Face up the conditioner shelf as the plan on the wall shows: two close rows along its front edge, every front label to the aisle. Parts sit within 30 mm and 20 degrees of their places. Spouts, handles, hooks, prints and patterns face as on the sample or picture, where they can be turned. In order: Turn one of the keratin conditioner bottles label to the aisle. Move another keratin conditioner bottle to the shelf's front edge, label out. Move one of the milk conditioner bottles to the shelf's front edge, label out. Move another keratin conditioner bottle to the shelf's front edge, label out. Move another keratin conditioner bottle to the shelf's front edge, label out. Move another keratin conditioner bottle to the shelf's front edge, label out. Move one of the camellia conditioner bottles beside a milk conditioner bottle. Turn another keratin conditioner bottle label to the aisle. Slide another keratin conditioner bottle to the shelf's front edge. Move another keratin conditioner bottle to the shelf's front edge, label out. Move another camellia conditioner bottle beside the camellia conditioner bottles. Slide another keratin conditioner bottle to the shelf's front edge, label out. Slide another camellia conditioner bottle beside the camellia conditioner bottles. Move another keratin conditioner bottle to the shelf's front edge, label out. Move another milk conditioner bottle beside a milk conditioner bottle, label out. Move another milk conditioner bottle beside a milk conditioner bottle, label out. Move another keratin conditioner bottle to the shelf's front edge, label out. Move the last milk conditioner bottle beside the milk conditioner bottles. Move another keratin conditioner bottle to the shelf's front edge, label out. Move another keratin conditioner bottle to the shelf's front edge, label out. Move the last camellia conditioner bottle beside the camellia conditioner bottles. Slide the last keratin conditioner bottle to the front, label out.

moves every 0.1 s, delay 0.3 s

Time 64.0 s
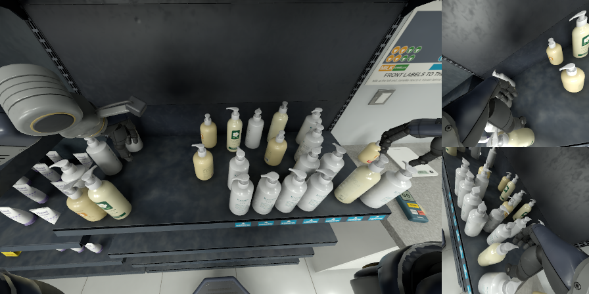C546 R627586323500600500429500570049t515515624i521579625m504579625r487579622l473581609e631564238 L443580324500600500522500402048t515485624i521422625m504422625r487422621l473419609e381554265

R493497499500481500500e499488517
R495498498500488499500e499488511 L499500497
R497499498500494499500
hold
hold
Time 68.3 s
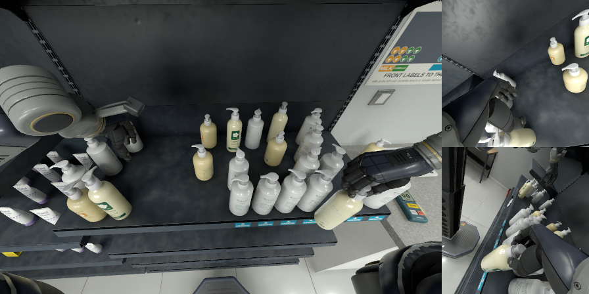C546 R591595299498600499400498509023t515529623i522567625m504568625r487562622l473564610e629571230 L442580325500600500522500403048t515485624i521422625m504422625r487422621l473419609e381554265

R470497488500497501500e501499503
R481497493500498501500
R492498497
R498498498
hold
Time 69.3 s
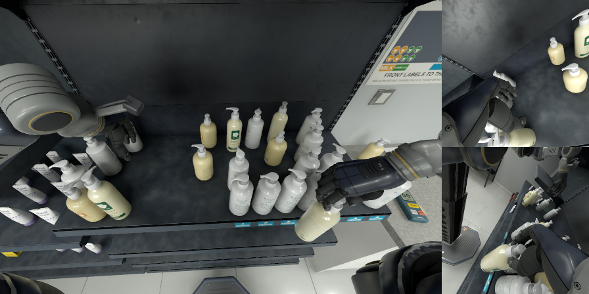C546 R572594291498600499400498503023t515529623i522567625m504568625r487562622l473564610e629571230 L442580325500600500522500403048t515485624i521422625m504422625r487422621l473419609e381554265

hold
hold
hold
hold
hold
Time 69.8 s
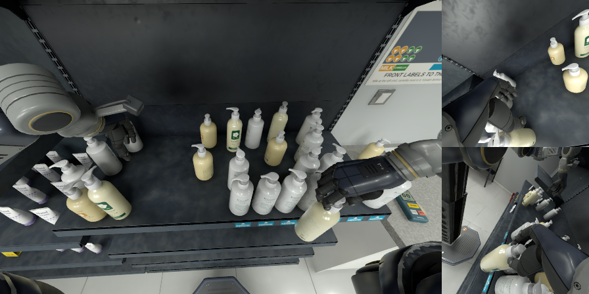C546 R572594291498600499400498503023t515529623i522567625m504568625r487562622l473564610e629571230 L442580325500600500522500403048t515485624i521422625m504422625r487422621l473419609e381554265

hold
Rt506538482m501485494
B500502500
B500507500
B500515500
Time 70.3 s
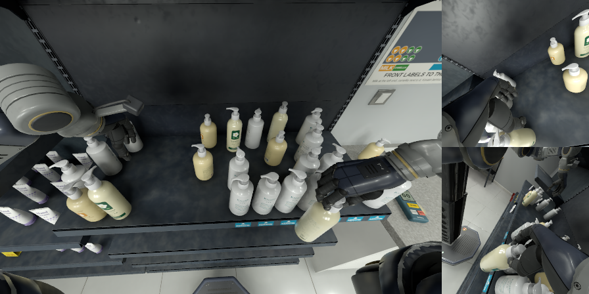C546 R572594291498600499400498503023t515529623i522567625m504568625r487562622l473564610e629571230 L442580325500600500522500403048t515485624i521422625m504422625r487422621l473419609e381554265

B500524500
B500532499
B500539499
B500545500
B500550500
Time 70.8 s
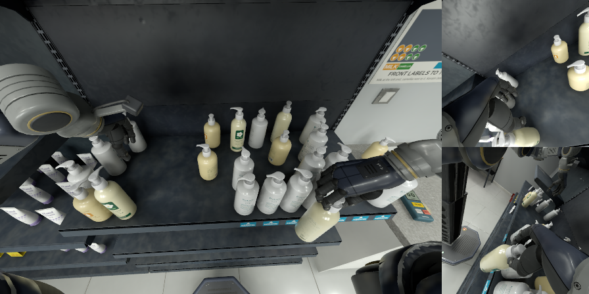C546 R571594291497600499400497503024t515529623i522567625m505568625r487562622l473564610e628571230 L441580325500600500522500403048t515485624i521422625m504422625r487422621l473419609e380554264

B500554500
B500558499
B500561499
B500563499
B500564500
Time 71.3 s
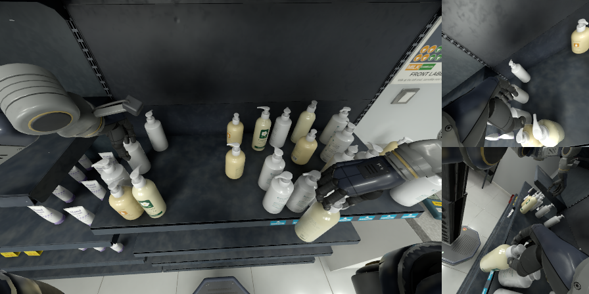C546 R572594291498600499400498503024t515529623i522567625m505568625r487562622l473564610e632571230 L442580325500600500522500403048t515485624i521422625m504422625r487422621l473419609e384554265

B500564500
B500563500
Rt507538482m500484493 B499560499
B499556499
B500552500
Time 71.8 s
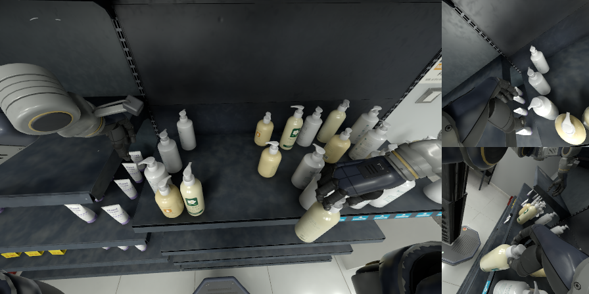C546 R572594291498600499400498503024t515529623i522567625m505568625r487562622l473564610e633571230 L442580325500600500522500403048t515485624i521422625m504422625r487422621l473419609e385554265

B500547500
B500541499
B500534499
Rt503539482i498473490 B500527500
B500519500
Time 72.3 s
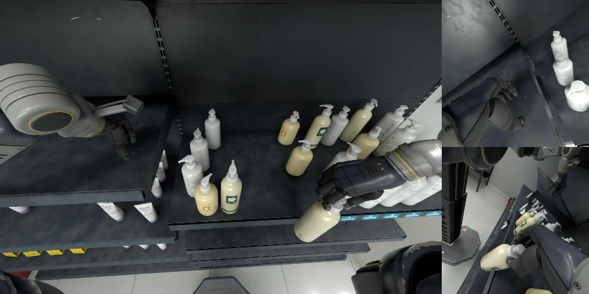C546 R573594291498600499400498503023t518529624i522568625m504567625r487562622l473564610e632571230 L442580325500600500522500403048t515485624i521422625m504422625r487422621l473419609e384554265

B500511500
hold
hold
hold
Rt502538481i497473489
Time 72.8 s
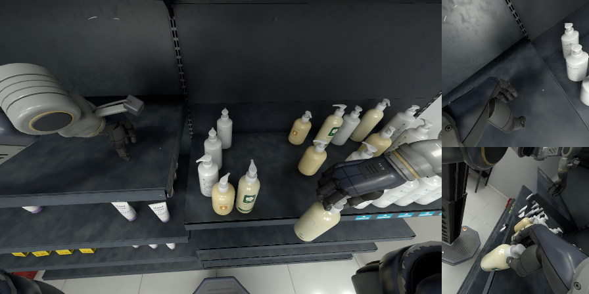C546 R573594291498600499400498503023t517529624i523567626m504567625r487562622l473564610e631571230 L443580325501600500522500403048t515485624i521422625m504422625r487422621l473419609e383554265

hold
hold
hold
hold
hold
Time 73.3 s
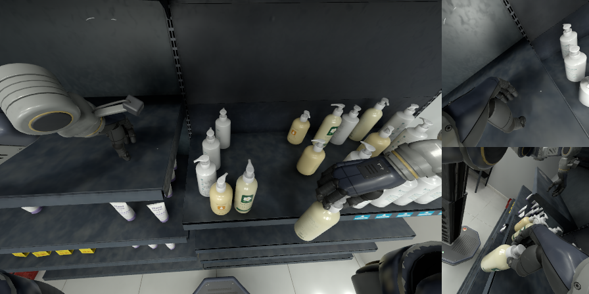C546 R572594291498600499400498503023t517529624i520568626m504567625r487562622l473564610e629571230 L442580325500600500522500403048t515485624i521422625m504422625r487422621l473419609e381554265

hold
hold
hold
hold
Rt502538482i500474490e500506503
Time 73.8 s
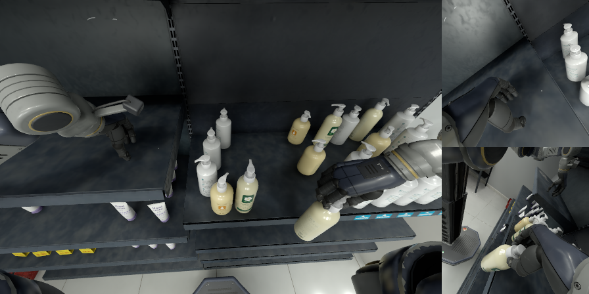C546 R572594291498600499400498503023t517529624i520568625m504567625r487562622l473564610e629571230 L442580325500600500522500403048t515485624i521422625m504422625r487422621l473419609e381554265

Re499517508
Re497525513
Re496527515
Re495526515
R498498501500502499500e496519514 L495500498
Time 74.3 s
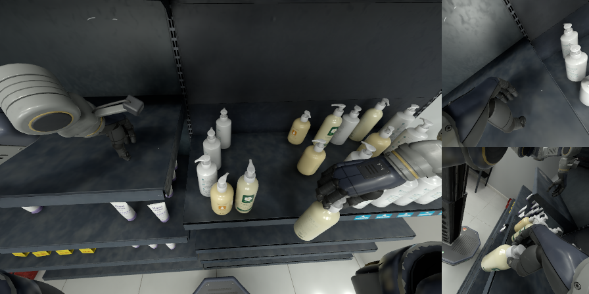C546 R572594291498600499400498503024t516529624i519568625m504567625r487562622l473564610e629575231 L442580325500600500522500403048t515485624i521422625m504422625r487422621l473419609e381554265

R495498504500505499500t501538482e499505508 L487499497
R489498509500511499500e502496505 L474499496
R483497516500519499500e503492507 L459500495
R478497522500525499500e502495514 L451500495
R475497527500529500500 L452500495
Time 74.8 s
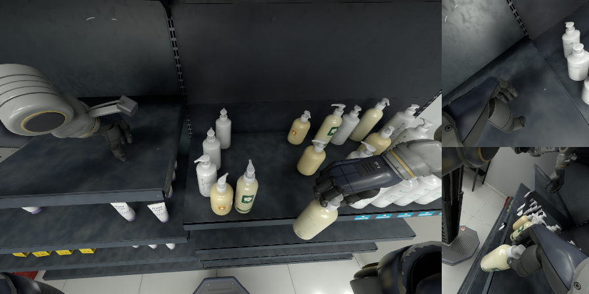C546 R571594293498600499400498509024t515529624i519568625m504568625r487562622l473564610e626586238 L438580324500600500522500403048t515485624i521422625m504422625r487422621l473419609e380555262

R473498531501532500500 L462500496
R473498532501533500500 L476500498
R474498531501533500500 L488499499
R474498530501533500500
R472498529501533500500
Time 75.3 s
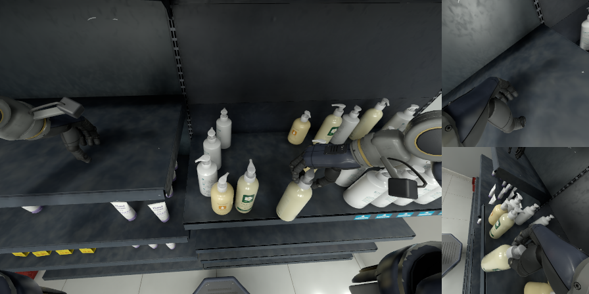C546 R559594308499600499418500558024t513529624i519568625m504568625r487562622l473564610e628581246 L416580323501600500522500403048t515485624i521422625m504422625r487422621l473419609e377565245

R471498528501533500500e488460556
R471497525501531500500e479460558
R472496522501528500500e471465556 L499500498
R475494517502524500500
R479490512502521500500
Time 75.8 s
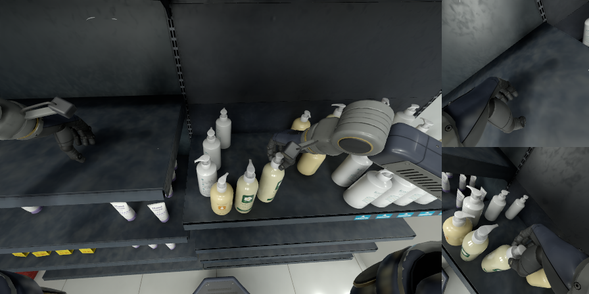C546 R543594325499600499467501594024t513529623i519568625m504568625r487562622l473564610e626563269 L414580323500600500522500403048t515485624i521422625m504422625r487422621l473419609e376565242

R481488510501519500500
R481488509500519500500
R481495507500518500500t505538482e465480526
R482505506501515500500e469483520
R487510504501511500500e477494515
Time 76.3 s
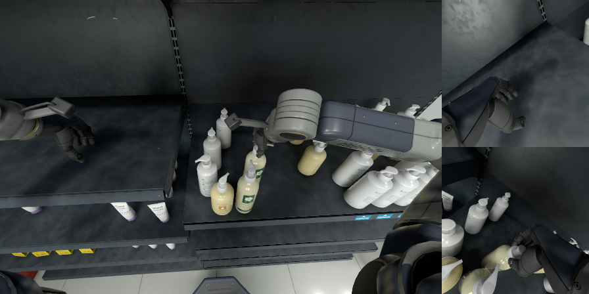C546 R531591333499600501509499600024t513529623i519568625m504568625r487562622l473564610e609548294 L414580323500600500522500403048t515485624i521422625m504422625r487422621l473419609e376565242

R494511501500507500500e486503510
R499508499e494505505
Re498501501
R502498498
hold
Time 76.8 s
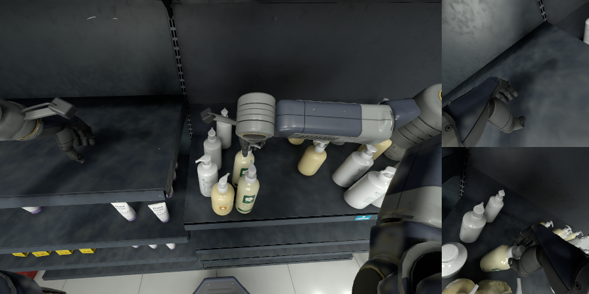C546 R524595336499600501531499595024t513529623i519568625m504568625r487562622l473564610e595543305 L414580323500600500522500403048t515485624i521422625m504422625r487422621l473419609e377566242

hold
hold
Rt506537482
R502498499 L502499498
hold
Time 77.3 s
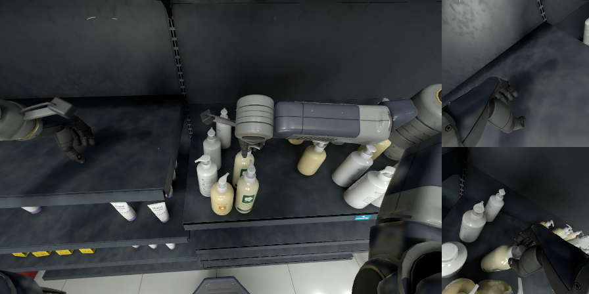C546 R524596337499600501530499595024t513529623i519568625m504568625r487562622l473564610e594543305 L414580323500600500522500403048t515485624i521422625m504422625r487422621l473419609e376566242

hold
L502499498
hold
hold
hold
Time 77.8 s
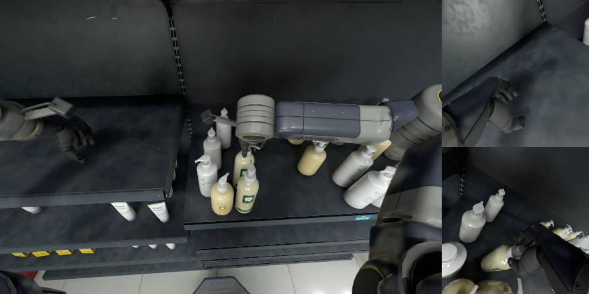C546 R524596337499600501530499595024t514529624i519568625m504568625r487562622l473564610e595543305 L414580323500600500522500403048t515485624i521422625m504422625r487422621l473419609e376565242

hold
hold
hold
hold
hold
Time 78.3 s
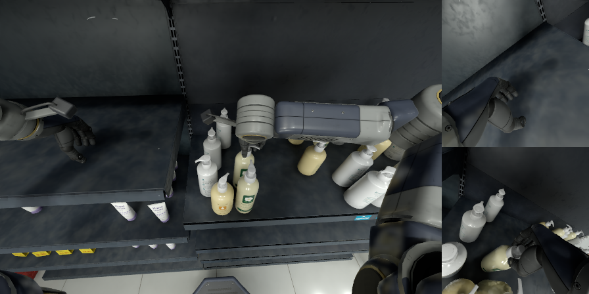C546 R524596337499600501530499595024t514529624i519568625m504568625r487562622l473564610e595543305 L415580323500600500522500403048t515485624i521422625m504422625r487422621l473419609e377565242

hold
hold
hold
hold
R501502498501506501500
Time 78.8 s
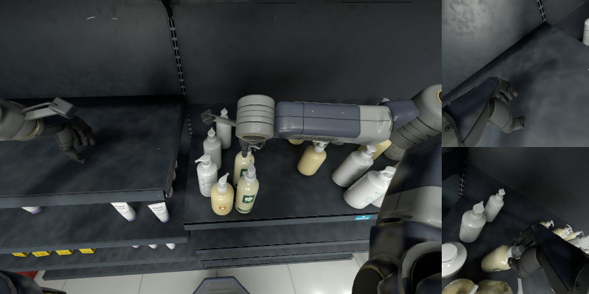C546 R524596337499600501530499595024t514529624i519568625m504568625r487562622l473564610e595543305 L415580323500600500522500403048t515485624i521422625m504422625r487422621l473419609e377565242

R502508497501511501500t503529489i501479493m501488495
R501508498501508500500t501510497i500493498m500496498
R501504499500503500500t500499500i499501500m500501500r500501500l500501500
Rt500498500i499503500m500502500r500503500l500503500
R502500498t500498500i499504500m500503500r500504500l500504500
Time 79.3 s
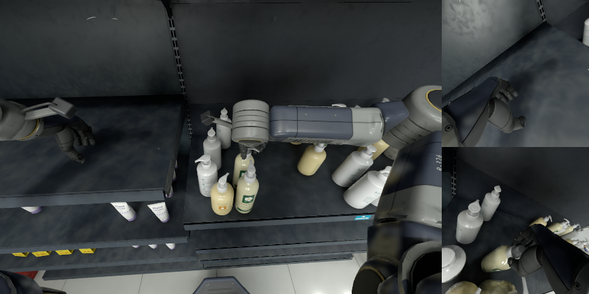C546 R524599336498600502539499592024t514529624i521568626m504568625r487562622l473564610e593544306 L415580323500600500522500403048t515485624i521422625m504422625r487422621l473419609e376565242

Rt500497500i499504500m500504500r500505500l500505500
Rt501487500i500511500m500511500r500511500l500513500
Rt501489500i501508499m500508500r500512500l500513500 L501499499
R501499499i502504499m500504500r500511500l500511499
R500494499500501500500t501498500i501500500
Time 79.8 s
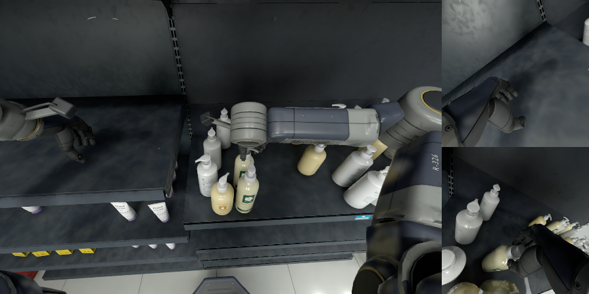C546 R524599337498600502541499591033t514525624i519573626m504573625r487566622l472568610e592545307 L415580323500600500522500403048t515485624i521422625m504422625r487422621l473419609e377565242

R499489500
R495487503499504499500
R491488507499507499500i500499500
R485492512499512499500e472488510
R479496518499517500500e461483510
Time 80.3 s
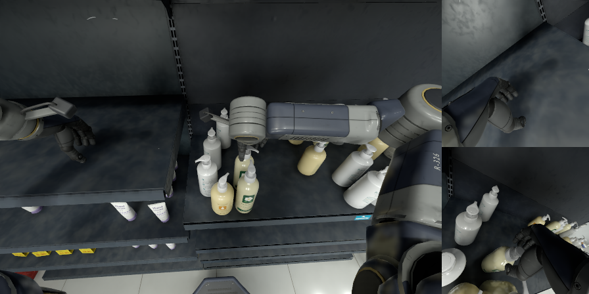C546 R523596337499600502542499591049t515515624i521579625m504579625r487579622l472581609e592544307 L415580323500600500522500403048t515485624i521422625m504422625r487422621l473419609e376565242

R471498525500522500500e449491513
R467499530500525500500e441500513
R467500529500526500500e438500508
R470500527501524500500e441501502
R476498522501520500500e450506499
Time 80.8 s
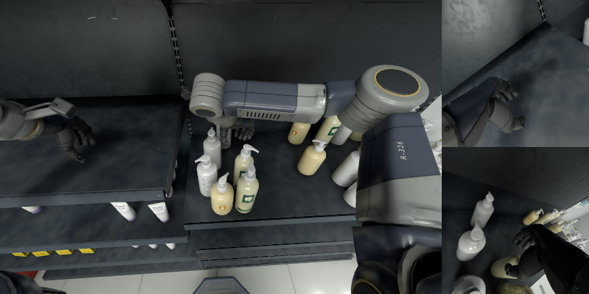C546 R511593348500600500568500573048t515515624i521578625m504578625r487579622l472581609e573539313 L415580323500600500522500403048t515485624i521422625m504422625r487422621l473419609e376566243

R483498516501515501500e460508498
R490499510501510501500
R495500506501506500500
hold
hold
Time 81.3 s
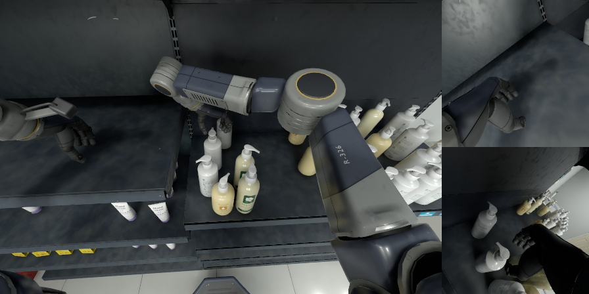C546 R497593360500600500591500543048t515515624i521578625m504578625r487579622l472581609e545540314 L415580323500600500523500403048t515485624i521422625m504422625r487422621l473419609e377565242

hold
hold
hold
R502499498
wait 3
R502504499
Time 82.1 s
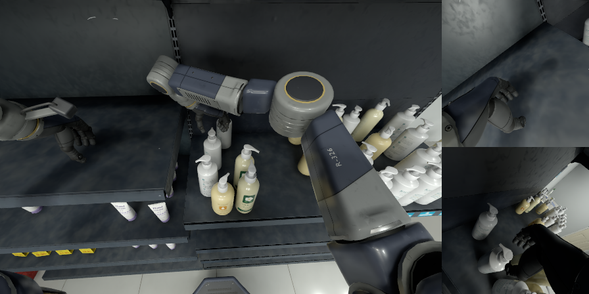C546 R496593362500600500592500539048t515515624i521578625m504578625r487579622l472581609e540542313 L415580323500600500522500403048t515485624i521422625m504422625r487422621l473419609e377565242

R502509499500501501500
R501516499
R501520498
R501520498
R502517499t500504500i500496500m500496500r500495500l500494500
R502513499t500512500i500488500m500488500r500488500l500486500
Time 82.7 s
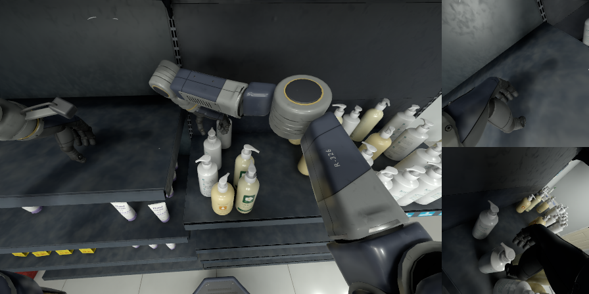C546 R496597362500600500592500538048t515515624i521578625m504578625r487579622l472581609e540544314 L415580323500600500522500403048t515485624i521422625m504422625r487422621l473419609e377565242

R502509498i500488500m500488500r500488500
R501504498t500511500i500488500m500488500r500487500l500487500
Rt500499500i500499500m500495500r501494500l500495500
Rt500499500i500498499m500500499r501495500l500496500
Rt501516496i500489497m500496498
